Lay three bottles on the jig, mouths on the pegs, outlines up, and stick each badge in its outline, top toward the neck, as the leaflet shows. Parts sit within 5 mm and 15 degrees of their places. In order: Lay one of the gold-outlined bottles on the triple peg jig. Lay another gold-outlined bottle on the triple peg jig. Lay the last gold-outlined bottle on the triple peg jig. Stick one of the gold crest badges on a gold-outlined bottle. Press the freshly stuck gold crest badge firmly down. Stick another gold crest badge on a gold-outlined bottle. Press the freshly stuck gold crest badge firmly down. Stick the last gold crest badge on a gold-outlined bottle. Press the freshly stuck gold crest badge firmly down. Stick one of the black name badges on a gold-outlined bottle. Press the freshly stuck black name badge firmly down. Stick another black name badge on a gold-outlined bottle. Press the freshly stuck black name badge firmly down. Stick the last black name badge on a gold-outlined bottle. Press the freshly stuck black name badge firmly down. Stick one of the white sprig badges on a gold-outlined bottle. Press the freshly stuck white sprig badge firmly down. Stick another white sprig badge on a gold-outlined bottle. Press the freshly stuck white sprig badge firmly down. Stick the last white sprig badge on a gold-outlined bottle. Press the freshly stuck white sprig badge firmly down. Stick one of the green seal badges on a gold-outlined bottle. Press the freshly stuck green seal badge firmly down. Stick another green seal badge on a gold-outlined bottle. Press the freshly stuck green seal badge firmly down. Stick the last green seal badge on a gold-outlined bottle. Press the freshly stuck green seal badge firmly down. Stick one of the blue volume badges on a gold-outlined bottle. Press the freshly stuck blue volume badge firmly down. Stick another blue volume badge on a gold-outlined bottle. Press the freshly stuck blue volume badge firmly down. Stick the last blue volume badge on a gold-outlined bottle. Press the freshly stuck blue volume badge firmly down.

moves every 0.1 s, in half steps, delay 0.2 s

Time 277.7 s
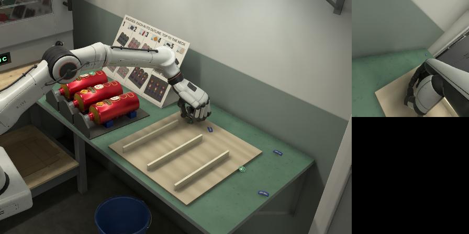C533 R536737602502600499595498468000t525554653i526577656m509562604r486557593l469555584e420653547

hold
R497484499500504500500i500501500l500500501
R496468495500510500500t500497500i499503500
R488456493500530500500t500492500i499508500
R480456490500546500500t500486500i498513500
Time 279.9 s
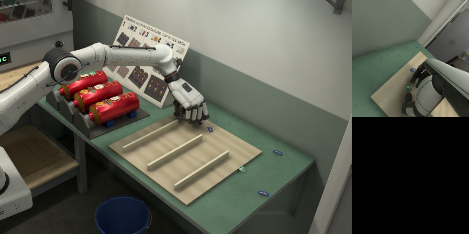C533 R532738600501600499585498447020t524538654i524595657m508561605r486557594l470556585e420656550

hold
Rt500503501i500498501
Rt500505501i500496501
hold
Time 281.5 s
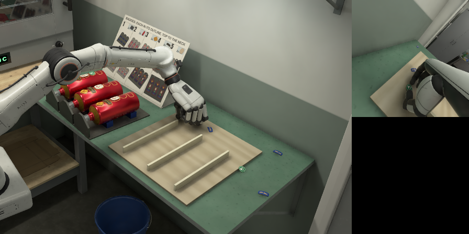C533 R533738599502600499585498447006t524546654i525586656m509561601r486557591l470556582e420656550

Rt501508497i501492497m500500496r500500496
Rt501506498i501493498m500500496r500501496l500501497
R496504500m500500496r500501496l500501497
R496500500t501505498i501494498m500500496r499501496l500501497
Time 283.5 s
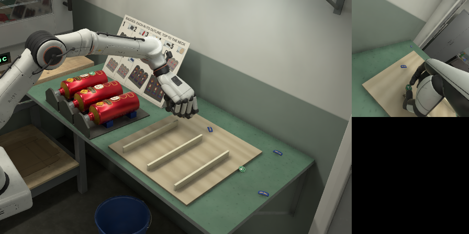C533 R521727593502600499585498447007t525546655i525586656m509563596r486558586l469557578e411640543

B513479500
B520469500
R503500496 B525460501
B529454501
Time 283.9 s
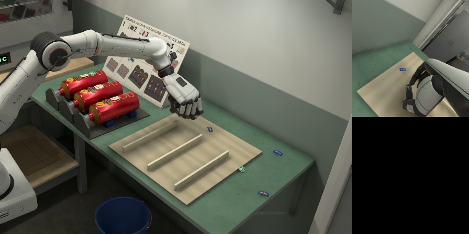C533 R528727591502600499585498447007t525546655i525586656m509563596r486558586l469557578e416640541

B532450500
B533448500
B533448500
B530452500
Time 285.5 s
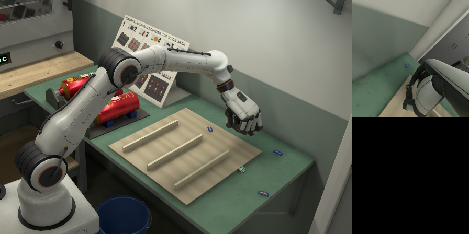C533 R580727571502600499585498447007t525546655i525586656m509563596r486558586l469557578e469640521

R434478529496484511500
R415474540492470521500
R405470547493460528500
R402470546492456530500
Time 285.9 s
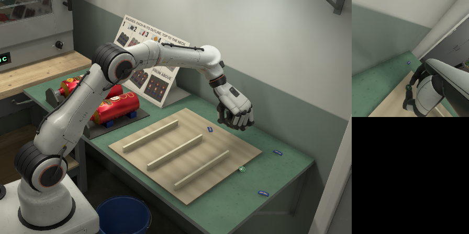C533 R569724576496600497589502454007t525546655i525586656m509563596r486558586l469557578e465636521

R406470544492452530500
R409472545495448531500
R415476545497444530500
R418478541498442529500t499503499i500497500
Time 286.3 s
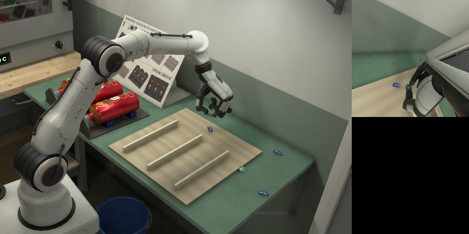C533 R547718586479597486597519486007t525546655i525586656m509563596r486558586l469557578e458631520

R423478538500440529500m500500499r500501499l501500499
R422478537502438528500
R424480536503438525500
R428480534505438524500t501502499i501498499m500500501r500500501l500500501
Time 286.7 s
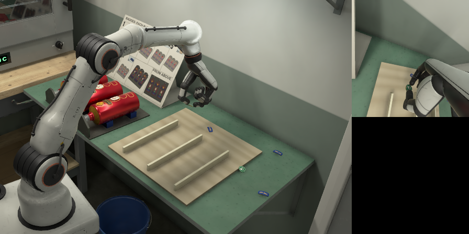C533 R529713594469590471587539528007t524546655i525586657m509563596r486559585l469557577e454629520

R428482534508438523500t501501499m500500503r500499502l500500502
R427482532510436522500i500498499m500499504r500499503l501500503
R424482531513436518500m500499504r500499503l501499503
R424482531515436517500t500501500i500499499m500500503r500499503
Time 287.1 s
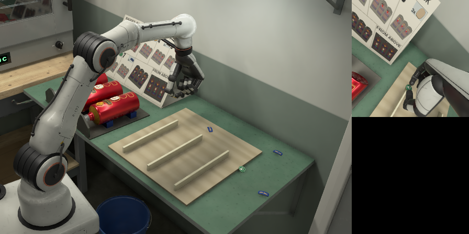C533 R513709602472587459557550565007t524546654i526585657m509562597r486558586l469557578e452629522

R422482532517436516500m500500503l500499502
R424482531520438515500r499500502
R417482530524436513500m500500502
R416484528523438511500l501500501
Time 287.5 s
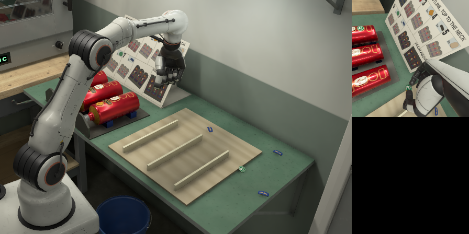C533 R496706609483588456512546588007t524546655i525585657m509562601r486557590l470556581e449628522

R412486533525440510500r500500501
R406486535528442509500
R402488535528446509500
R395494536530448508500
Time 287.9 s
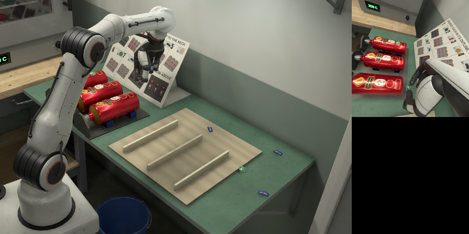C533 R478703617496594467466529589007t524546655i525586657m509562602r486558591l470555583e444626521

R396506538529452506500
R402516535529458504500
R424526527524468504500
R448532516518478505500
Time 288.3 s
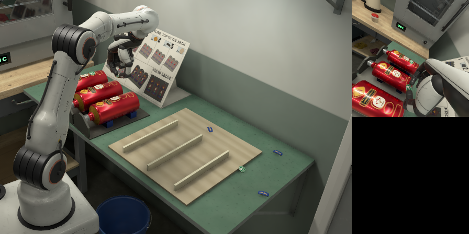C533 R456704627502599487433511573007t524546655i525586657m509562602r486558591l470555583e438623521

R473532508511488504500
R488526503
R497514499
R499502498
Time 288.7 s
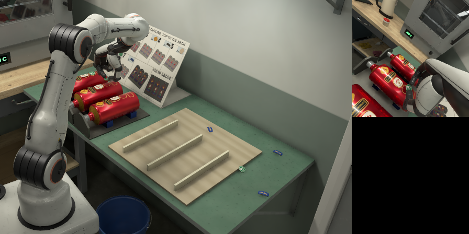C533 R446711631501600498423502563007t524546655i525586657m509562602r486558591l470555583e436623522

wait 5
R500498496
hold
hold
hold
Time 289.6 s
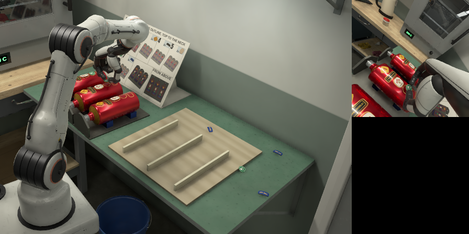C533 R446712631501600499423501564007t524546655i525586657m509562602r486558591l470555583e436623522

R500504496
R498512496
R498516496500502500500t500501500
R498514496t500499500i500501500
Rt500498500i500502500
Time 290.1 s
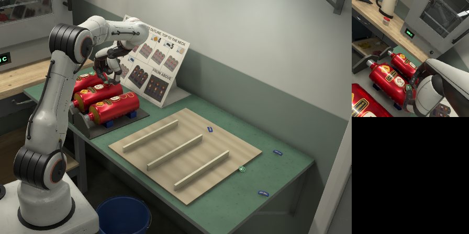C533 R446714631501600499423502564007t524546655i525586657m509562602r486558591l470555583e436623522

Rt500497500i500503500
Rt500495500i499506500m500500501r500500501l500500501
R501494497499500498500m500500502r500500502
R506482493494500492500t500498500l500500501
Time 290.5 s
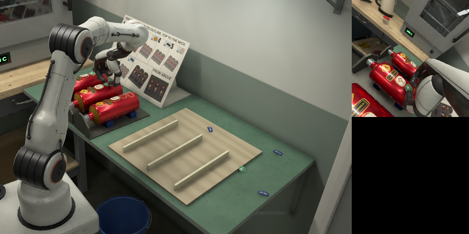C533 R446715631501600498423502564010t524544655i525588657m509562603r486558591l470555583e436623522

R513472485489500485500m499500502l500500501
R524478476487500482500
R532492469484500481500
R523502478485500483500
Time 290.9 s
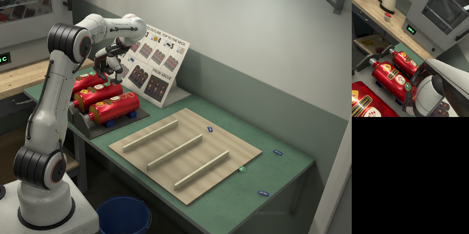C533 R448712629508599493424511564015t524541655i524592657m509562605r486558593l469555584e435623522

R506506493490500487500
R497510499
R499510498
R500506496
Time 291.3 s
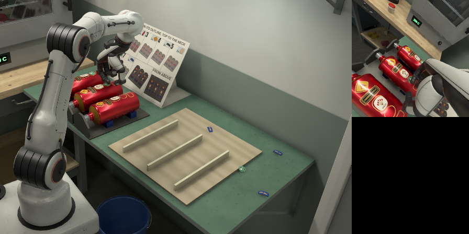C533 R452713625519597484426525563015t524541655i525592657m508562605r486558593l469555584e434623522

R500502496
R499494498
R497488499
R493490503
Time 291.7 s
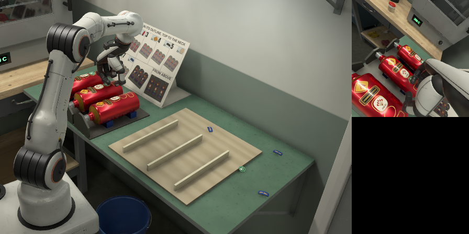C533 R452713625519597484426525563015t524541655i525592656m508561605r486558593l469555584e434623523

R492496506
R495506503
R497512499
hold
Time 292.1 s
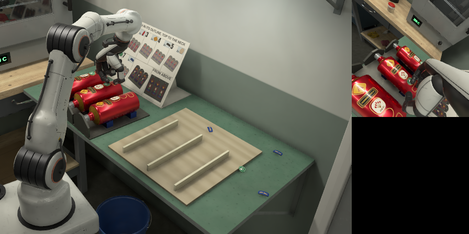C533 R451712627519597484426525562015t524541655i525592657m508562605r486558593l469555584e433624523

hold
hold
R504490494i499502501
R510476489t500498500i499505501
R532460474501506502500t500497500
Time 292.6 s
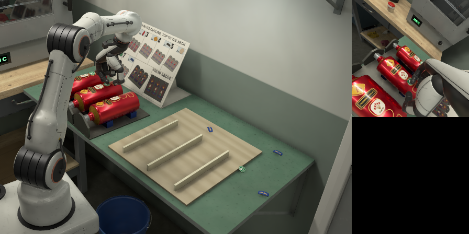C533 R451713627519597484426524563014t524541655i525591656m508561605r486558593l469555584e434624524

R555454457502514504500i500502500
R583462437505522506500
R598478423506526508500
R607492417504530509500
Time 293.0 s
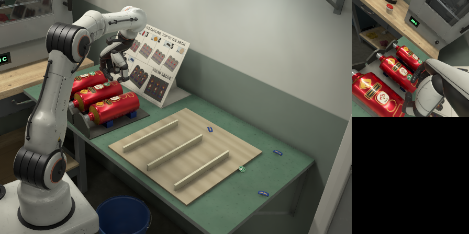C533 R458707622517597484429523566019t524538655i524596657m508562605r486558593l469555584e435622519

R609502418504534509500
R606508419504538509500
R607512417505540511500
R604514420508542512500
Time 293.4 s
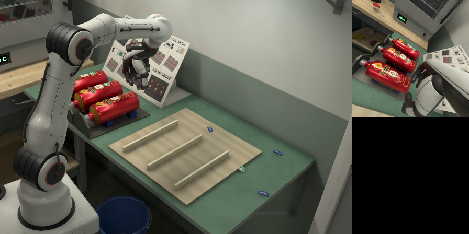C533 R480704605506599487444515582020t524538655i524596657m508562605r486558593l469555584e439617507

R606518419508546512500
R601520419508548512500
R599522420508548512500
R601522419508550512500
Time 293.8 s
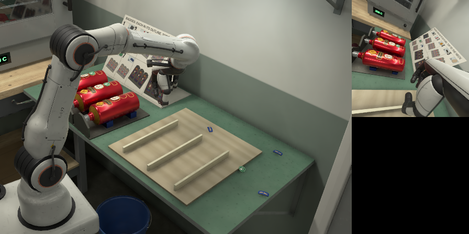C533 R503708588492599493473505596020t524538655i524596657m508562605r486558593l469555584e443616499

R600524422508550512500
R599524420508548512500
R601526419508548512500
R601526419507544510500
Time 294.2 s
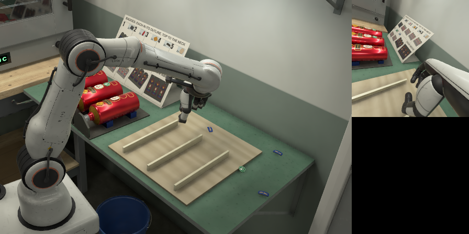C533 R524713571481598505511497599020t524538655i524596657m508562605r486558593l469555584e450617493

R603526418507542510500
R599526420506538508500
R599528420503536507500
R605530417503534507500
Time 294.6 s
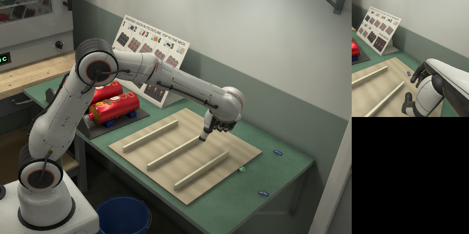C533 R547718554475595519544494589020t524538655i524596657m508562605r486558593l469555584e460621488

R599530424504528505500
R586530433504524503500
R569528445503518501500
R544520466500510500500
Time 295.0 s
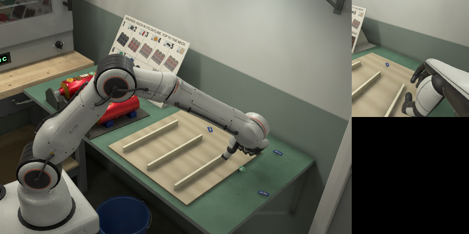C533 R569725537474592529565495576020t524538655i524596657m508562605r486558593l469555584e473629483

R520512486
R504504498
R499500503
hold
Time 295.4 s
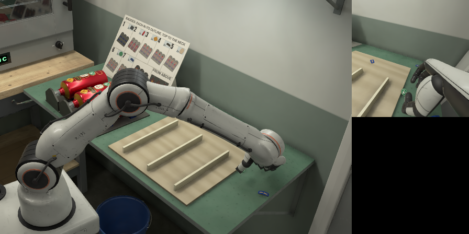C533 R580730528474591532572496570020t524538655i524596657m508562605r486558593l469555584e480635480

hold
hold
hold
hold
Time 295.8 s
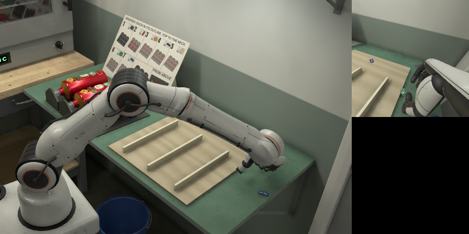C533 R580730528475591532572495570020t524538655i524596657m508562605r486558593l469555584e480635480

R496498502
hold
R496496502
hold
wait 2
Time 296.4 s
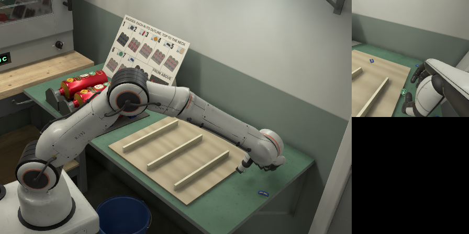C533 R580730529475591532571495570020t524538655i524596657m508562605r486558593l469555584e480635480

R495500503500500496500
R490500507498500492500
R485504511498502490500
R484510512497502488500
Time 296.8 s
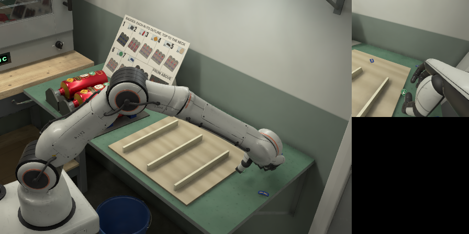C533 R580730529477592532571494570020t524538655i524596657m508562605r486558593l469555584e479635480

R485520509498500490500
R491528504499500494500
R496532502
R498530501
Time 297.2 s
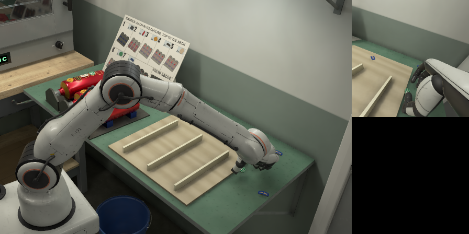C533 R577734531484594530571490569020t524538655i524596657m508562605r486558593l469555584e475631481

R497520499
R497512499
hold
hold
